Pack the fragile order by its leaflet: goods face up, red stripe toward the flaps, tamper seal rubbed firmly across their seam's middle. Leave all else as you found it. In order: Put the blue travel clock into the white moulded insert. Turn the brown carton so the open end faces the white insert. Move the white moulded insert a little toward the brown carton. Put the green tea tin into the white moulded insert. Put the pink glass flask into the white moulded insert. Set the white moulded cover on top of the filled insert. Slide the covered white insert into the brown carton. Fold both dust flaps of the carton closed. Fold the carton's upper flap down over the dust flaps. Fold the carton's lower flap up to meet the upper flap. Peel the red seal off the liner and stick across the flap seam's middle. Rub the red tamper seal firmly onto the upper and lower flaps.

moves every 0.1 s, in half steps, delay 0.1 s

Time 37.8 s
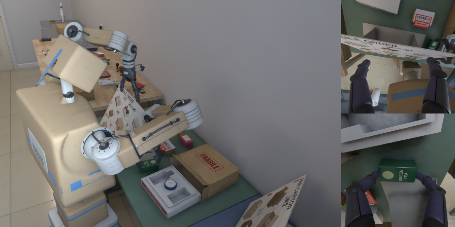C530 R486706486493598519407500464083t500448646i500548647e521609438 L457641537500600500566500425126t500575646i500426647e399571538

R498498499
R498488499
R500468497
R509448486500498500500
R521434465500494500500
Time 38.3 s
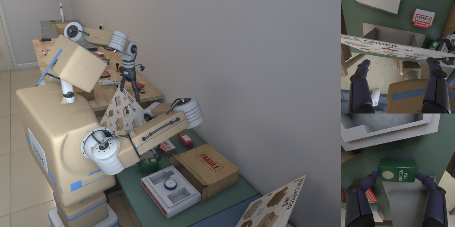C530 R486702485493598519407500463083t500448646i500548647e521607437 L457641537500600500566500425126t500575646i500426647e399571538

R536432447500490500500
R545444433500490500500
R552460424500490500500e518482393
R557478418498488499500
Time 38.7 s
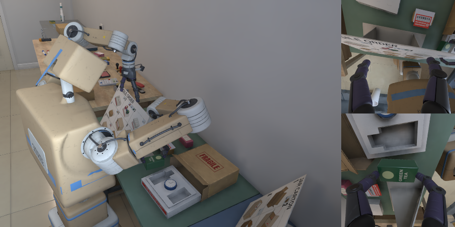C530 R494690475492598519409501458083t500448646i500548647e524600422 L456641537500600500566500425126t500575646i500426647e399571538

R560490415500488497500
R560496412500488497500
R560498412498490499500
R561496413498490499500
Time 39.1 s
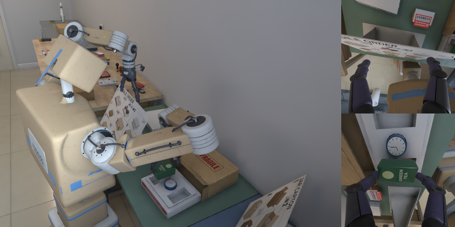C530 R506689457491598519413502450083t500448646i500548647e527601398 L457641537500600500566500425126t500575646i500426647e399571539

R561498413498490499500e484534399
R559498416500488497500e478534410
R547506430
R526520459498496499500
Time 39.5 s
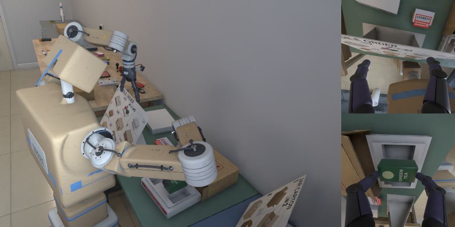C530 R519689440490598519417503444083t500448646i500548647e524609376 L457641537500600500566500425126t500575646i500426647e399571539

R512522482
R504512495497498497500
hold
hold
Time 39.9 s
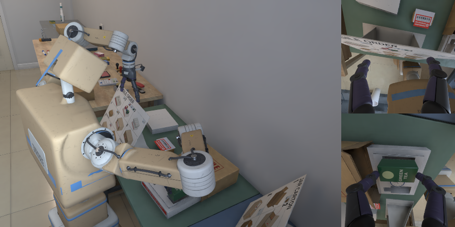C530 R522693436490598518418502443083t500448646i500548647e523613371 L457641537500600500566500425126t500575646i500426647e399571539

hold
hold
hold
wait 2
R496498502501502498500
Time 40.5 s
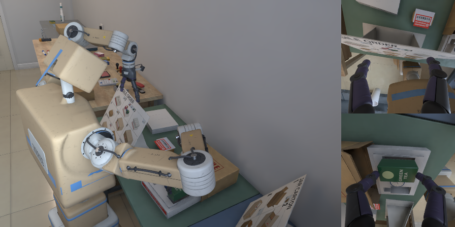C530 R522693436491598518418503443083t500448646i500548647e524613372 L457641537500600500566500425126t500575646i500426647e399571538

R494502501501506496500
R496506499501506496500
R496508499
R496508499
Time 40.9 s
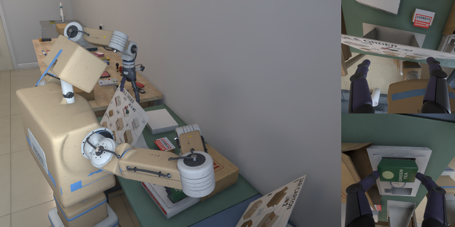C530 R521694436493598519417505445083t500448646i500548647e524614371 L457641537500600500566500425126t500575646i500426647e399571538

R496508499
R497508500
R497508500
R497508500
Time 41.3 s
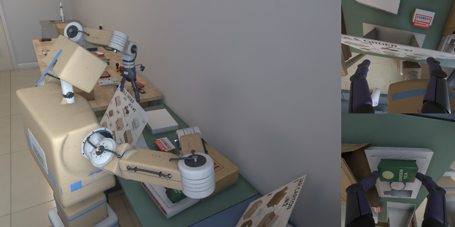C530 R521697436493598519417505445083t500449646i500548647e524615371 L457641537500600500566500425126t500575646i500426647e399571538

R497508500
R498508499
R497508500
R497510500
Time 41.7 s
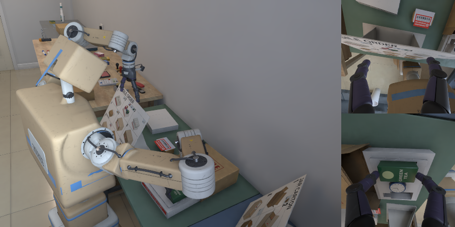C530 R521699436493598519417505445083t500448646i500548647e524616372 L457641537500600500566500425126t500575646i500426647e399571538

R497508500
R498504499
R497500500e503510503
R497498500
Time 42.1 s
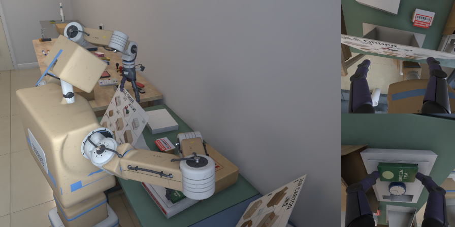C530 R521701436493598519417505445083t500448646i500548647e525617372 L457641537500600500566500425126t500575646i500426647e399571538

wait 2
Rt500515500i500479499
Rt500501500i500500501
Rt500498500i500502500
Rt500496500i500504500
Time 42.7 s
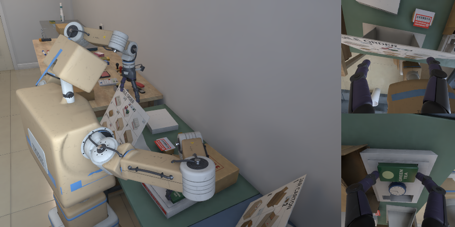C530 R521702436493598519417505445085t500448646i500549647e525618372 L457641537500600500566500425126t500575646i500426647e399571539

Rt500491500i500508500
Rt500493500i500508500
Rt500497499i500505499
Rt500501500
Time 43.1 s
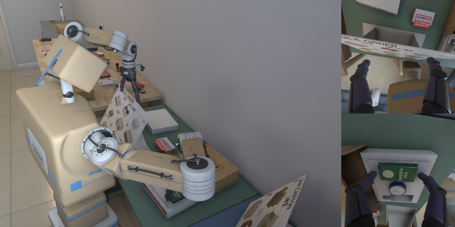C530 R521701436493598519417505445100t500440646i500557648e525618372 L457641537500600500566500425126t500575646i500426647e399571539

R497488500
R497468500
R497442500t500513500i500489500
R496420499i500488500
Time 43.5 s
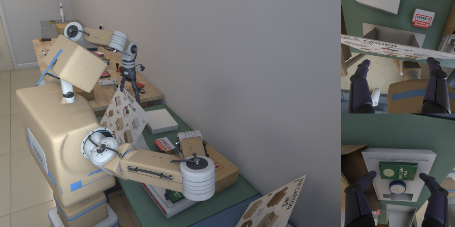C530 R521699436493598519417505445100t500441646i500558646e524617371 L457641537500600500566500425126t500575646i500426647e399571539

R494406501i500488500
R496400502t500505500i500495500e486454501
R497418500i500495500e486456504
R497454500t500503500i500495500
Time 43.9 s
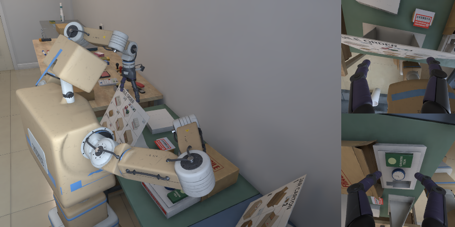C530 R521682436494598519417505445076t500454646i500546646e522611370 L457641537500600500566500425126t500575646i500426647e399571539

Rt500496500i500495500
Rt500506499i500483498
Rt500501500i500497500
Rt500513499i500485498 B501503505
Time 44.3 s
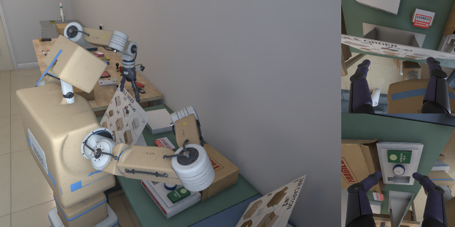C530 R521676436493598519417505445069t500454646i500539646e521608370 L457641537500600500566500425126t500575646i500426647e400571538

Rt500501500i500507501 B504512518
B507521533
B508525539
B506520531
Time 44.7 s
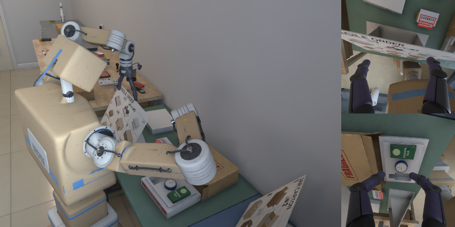C530 R520677445492598519419505441059t500461646i500536646e523607380 L451641543499600500569501428126t500575646i500426647e393571542

hold
hold
hold
hold
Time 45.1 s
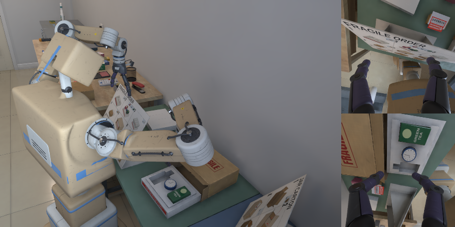C530 R518676457491598518423505437065t500459646i500540647e524608390 L443641550500600500573500432126t500575646i500426647e386571546

hold
hold
hold
hold
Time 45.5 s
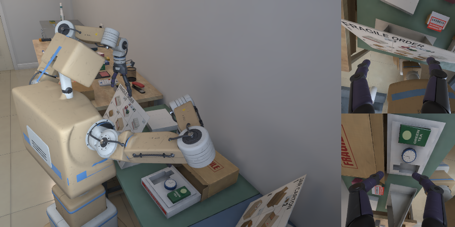C530 R518676457491598518423505437065t500459646i500540647e525608391 L444641550500600500573500432126t500575646i500426647e387571546

hold
hold
R501496521501502501500
R507498544
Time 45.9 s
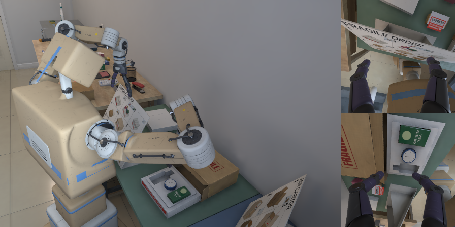C530 R518676456491598518423505437065t500459646i500540647e524608391 L444641550500600500573500432126t500575646i500426647e387571546

R512500572504504504500
R515502589507506504500
R519506599507506504500
R519512599507506504500
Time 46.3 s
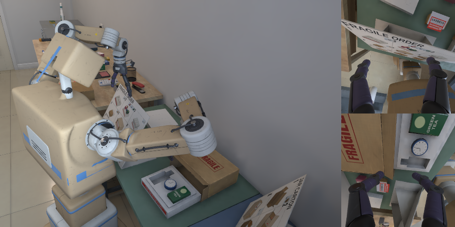C530 R521677470489597520421504439065t500459646i500541647e527604402 L444641550500600500573500432126t500575646i500426647e387571546

R519518596508506506500e508498579
R519522596508508506500
R519522599510508504500
R518522598508508503500
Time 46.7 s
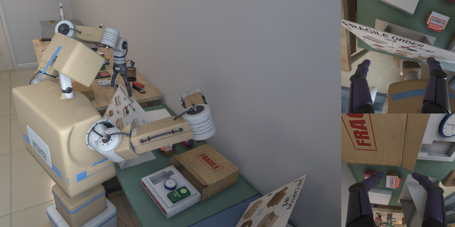C530 R525681490485596524418502442065t500459646i500541647e529603419 L444641550500600500573500432126t500575646i500426647e387571546

R519524596507506504500
R519524596508506506500
R519522599510508504500
R519522599510508504500
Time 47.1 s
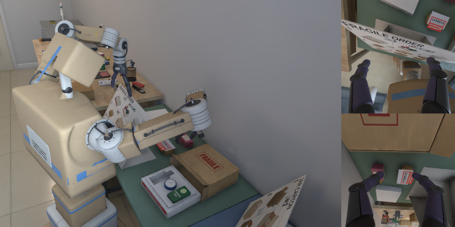C530 R530686510482594529416501446065t500459646i500541647e528608437 L444641550500600500573500432126t500575646i500426647e387571546

R519522599507506504500
R519524596507506504500
R517530585507506501500
R513534564507506501500
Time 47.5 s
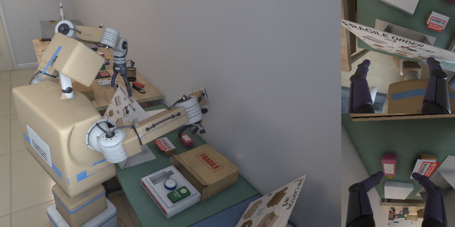C530 R534692531480592534414499450065t500459646i500541647e521615457 L444641550500600500573500432126t500575646i500426647e386571546

R507522533
R501506510
hold
hold
